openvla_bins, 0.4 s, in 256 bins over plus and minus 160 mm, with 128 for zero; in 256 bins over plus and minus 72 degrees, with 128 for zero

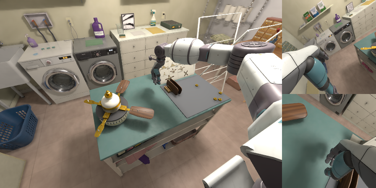R 138 -96 873, 22 96 19, -31 -11 94, 15, tips 21 40 153, 34 76 155, 10 76 155. L -592 46 134, 0 69 72, 42 65 -63, 119, tips 21 14 152, 30 -130 154, 6 -130 154. Base. Head -25 46. Camera 687, 0 -69 -72

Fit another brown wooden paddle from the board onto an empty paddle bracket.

174 121 130 144 81 100 32 128 128 128 128 128 128 128 128 128 128 128 128 128 128 128 255 128 128 128 128 128 128 128 128 128 128 128 128 128 128
